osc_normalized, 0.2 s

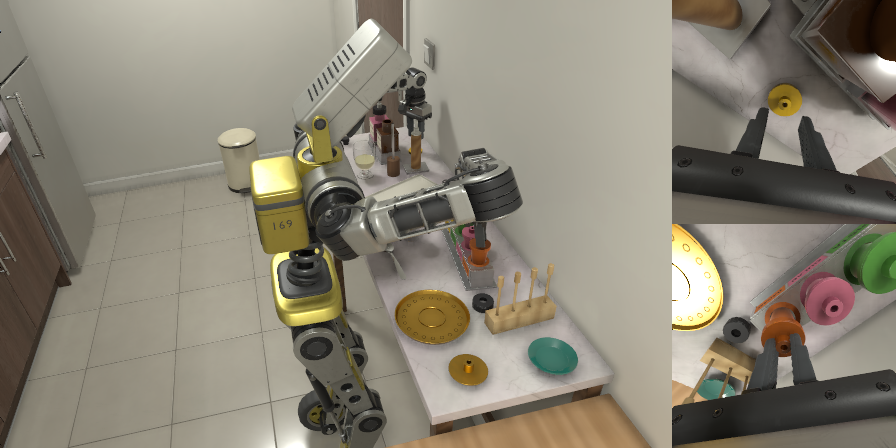R 399 -106 128, 12 -7 -99, 50 87 0, 16. L 456 602 72, 3 2 -100, -49 87 0, 36. Base. Camera -70 -1061 923, 10 81 -58, 98 -18 -8

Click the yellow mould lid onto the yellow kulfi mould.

[0.000, 0.000, 0.000, 0.000, 0.000, 0.000, 0.99, 0.001, 0.005, -0.117, 0.000, 0.000, 0.014, 0.34, 0.000, 0.000, 0.000]
